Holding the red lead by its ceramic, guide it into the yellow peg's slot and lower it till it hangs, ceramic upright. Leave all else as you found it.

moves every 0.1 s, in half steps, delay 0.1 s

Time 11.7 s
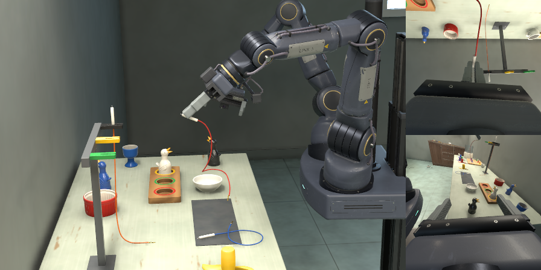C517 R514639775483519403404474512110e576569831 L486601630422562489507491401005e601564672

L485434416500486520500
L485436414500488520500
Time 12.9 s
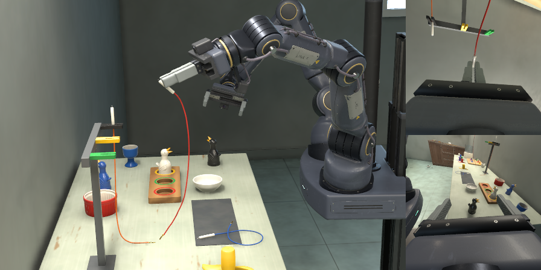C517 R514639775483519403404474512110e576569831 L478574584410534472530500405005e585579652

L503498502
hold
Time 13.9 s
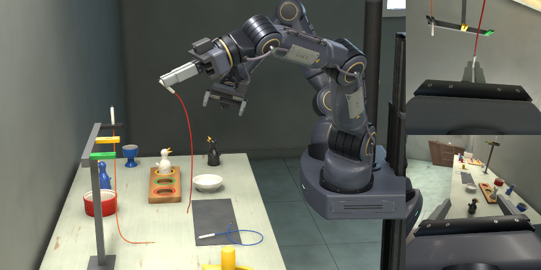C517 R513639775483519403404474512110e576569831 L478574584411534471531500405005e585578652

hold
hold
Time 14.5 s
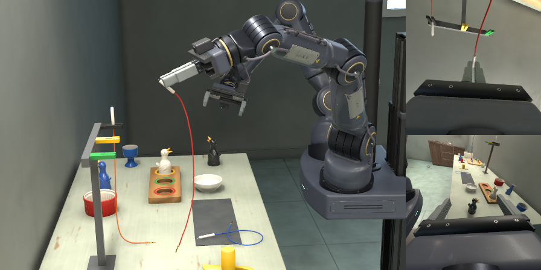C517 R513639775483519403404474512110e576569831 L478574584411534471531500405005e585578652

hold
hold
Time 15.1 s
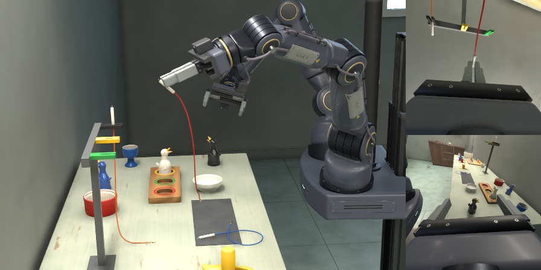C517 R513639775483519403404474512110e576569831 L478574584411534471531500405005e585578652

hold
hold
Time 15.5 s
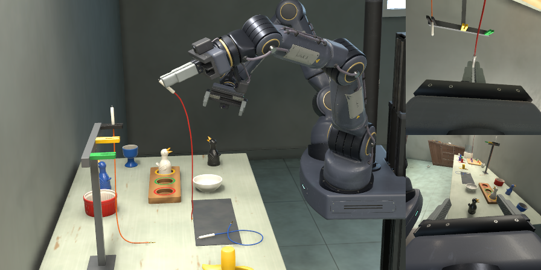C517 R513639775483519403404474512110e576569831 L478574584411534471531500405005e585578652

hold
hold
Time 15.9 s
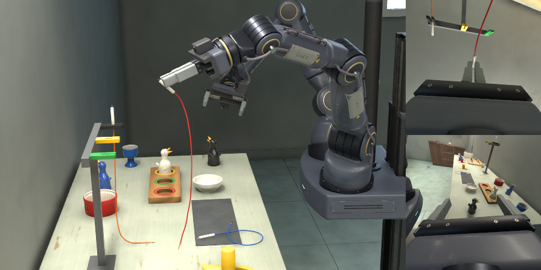C517 R513639775483519403404474512110e576569831 L478574584411534471531500405005e585578652

hold
hold
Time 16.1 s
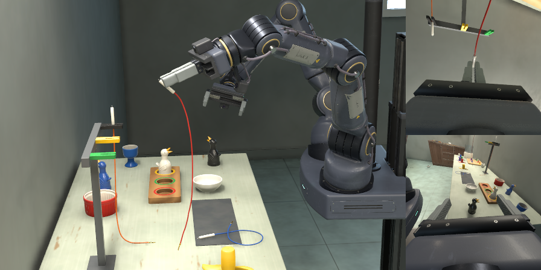C517 R513639775483519403404474512110e576569831 L478574584411534471531500405005e585578652

L502498501499500502500
L493498502497500508500
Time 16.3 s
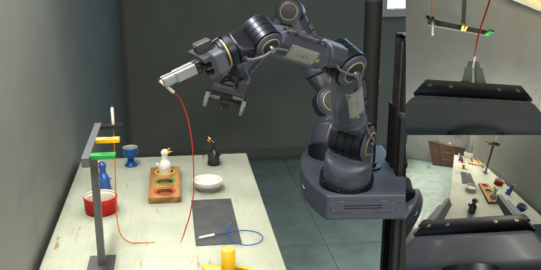C517 R513639775483519403404474512110e576569831 L478574584411534471531500405005e585578652

L485498504495500516500
L476500505493502522500
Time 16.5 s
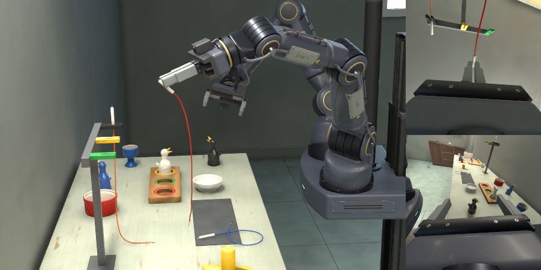C517 R513639775483519403404474512110e576569831 L477574584409530471531500405005e586578652

L472502507491502526500
L468508506490500530500
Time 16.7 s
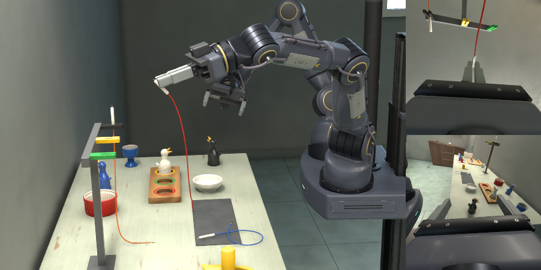C517 R513639775483519403404474512110e576569831 L474574585407521471530500405005e587579651

L470512507490500533500
L474516505490500530500
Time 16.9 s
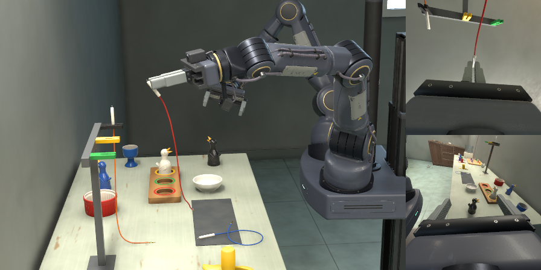C517 R513639775483519403404474512110e576569831 L470575585405509470530500405005e589582647

L476520505490500530500
L478524506491500528500
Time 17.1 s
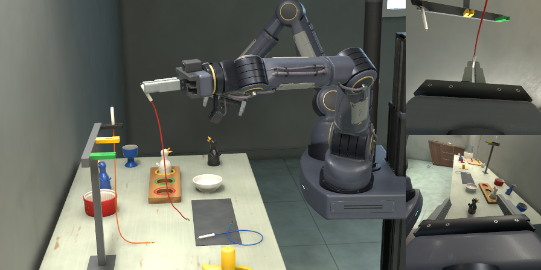C517 R513639775483519403404474512110e576569831 L466578586405497470530500405005e591589639

L482522504491500528500
L485520504490502530500
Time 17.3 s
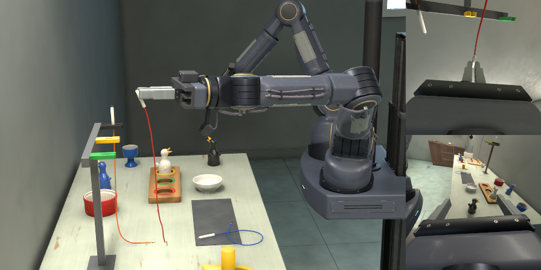C517 R513639775483519403404474512110e576569831 L464581586406487470531500405006e592603630

L486526502489500532500
L487528500490500530500
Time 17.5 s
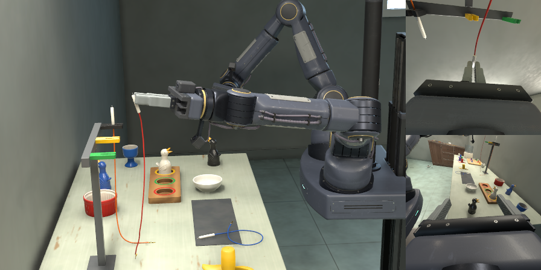C517 R513639775483519403404474512110e576569831 L462584586408476471530500405006e589622623

L489530502491500526500
L490528503492500521500
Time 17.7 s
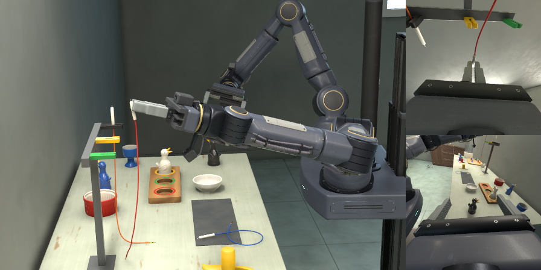C517 R513639775483519403404474512110e576569831 L461587586411465471530500405006e583639621

L494520505494500518500
L496514505496500512500
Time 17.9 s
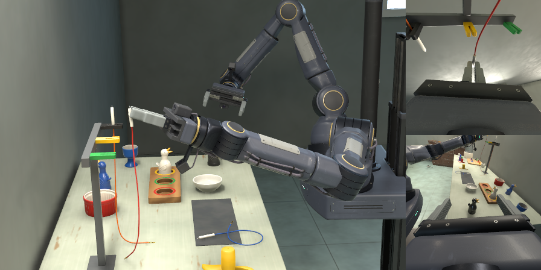C517 R513639775483519403404474512110e576569831 L460591586413458472531500405006e578650623

L499508504498500506500
hold
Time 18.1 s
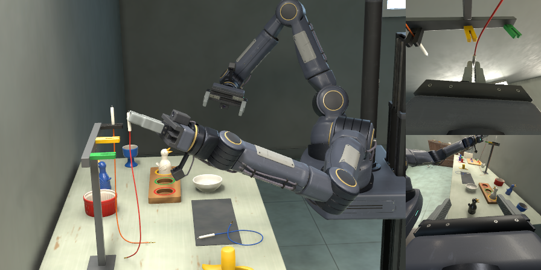C517 R513639775483519403404474512110e576569831 L459592586415455472531500405006e576654624

hold
hold
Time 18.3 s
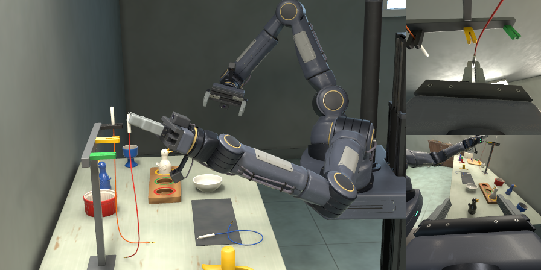C517 R514639775483519403404474512110e576569831 L460592586415454473531500405006e576654624

L500496503
hold
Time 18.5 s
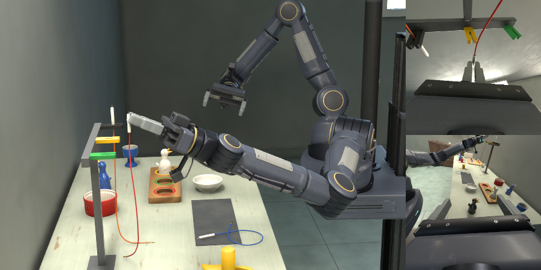C517 R513639775483519403404474512110e576569831 L459592586415455473531500405006e576654624

hold
hold
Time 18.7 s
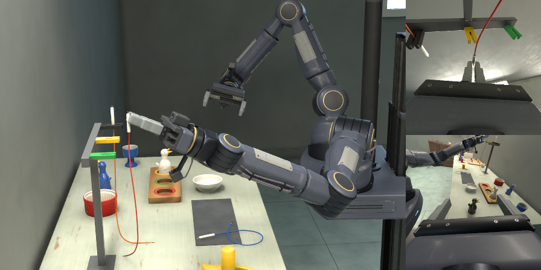C517 R513639775483519403404474512110e576569831 L459592586415455473531500405006e576654624

hold
hold
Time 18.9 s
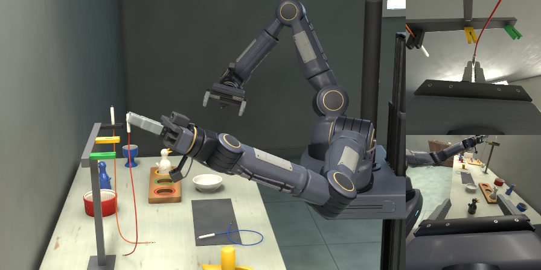C517 R513639775483519403404474512110e576569831 L459592586415455473531500405006e576654624

L500498503
L493498502
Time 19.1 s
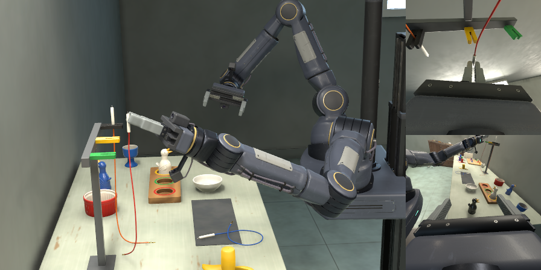C517 R513639775483519403404474512110e576569831 L459592586415455473531500405006e575654624

L483500502500502500500
L479500502
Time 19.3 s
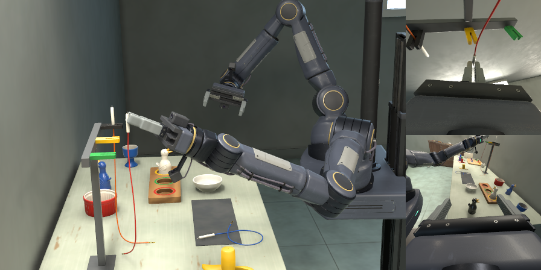C517 R513639775483519403404474512110e576569831 L458592586415455473530500405006e573653625

L479498502
L479496502
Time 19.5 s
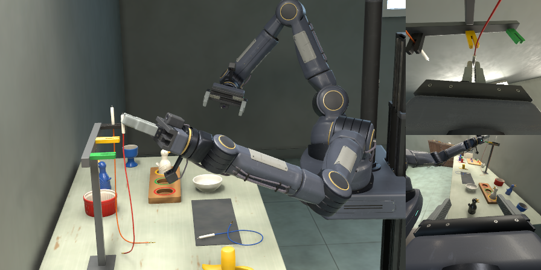C517 R513639775483519403404474512110e576569831 L455593586415455474530500405006e571653626

L478498503
L482500501
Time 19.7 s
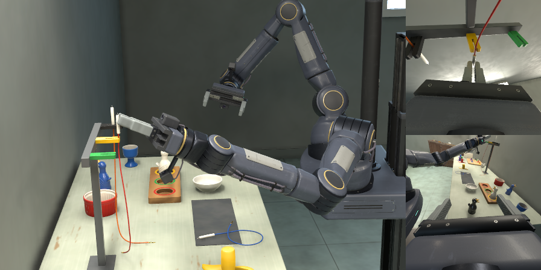C517 R513639775483519403404474512110e576569831 L452593586415455473530500405006e568652627

L484502501
L490504500
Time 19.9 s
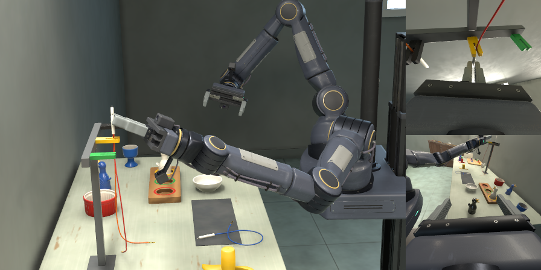C517 R513639775483519403404474512110e576569831 L450593586415455473530500405006e566652628

L494506501
L499506502
